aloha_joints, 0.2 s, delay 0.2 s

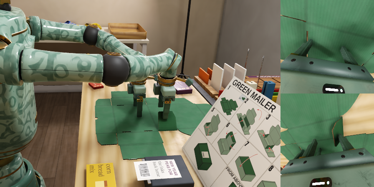R joints 97 6 -94 49 122 -93 75, 635 -50 64, 1 12 -99, -8 -99 -13, 70. L joints 94 16 -100 75 113 -92 82, 563 74 15, 1 0 -100, -9 -100 0, 94. Torso joints 254. Base. Camera 284 -972 542, 24 89 -39, 97 -25 4
[1.646, 0.282, -1.741, 1.305, 1.975, -1.598, 1.427, 0.86, 1.685, 0.112, -1.642, 0.851, 2.133, -1.628, 1.301, 0.64, 0.254, 0.000, 0.000, 0.000]

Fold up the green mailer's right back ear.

[1.620, 0.268, -1.751, 1.279, 1.953, -1.583, 1.413, 0.86, 1.606, 0.132, -1.591, 0.840, 2.081, -1.490, 1.196, 0.41, 0.254, 0.000, 0.000, -0.001]
